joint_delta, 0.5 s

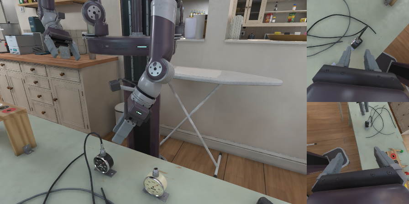R joints 58 1 40 133 64 45 -13, 257 -234 320, 41 55 -73, 90 -36 23, 94. L joints 1 61 21 75 73 34 40, 532 77 132, 17 -53 -83, -95 -31 1, 41. Torso joints 852. Base. Camera 959 248 418, -92 -14 -38, -15 99 0

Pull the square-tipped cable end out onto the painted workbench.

L455573471432495496546479 B500500500
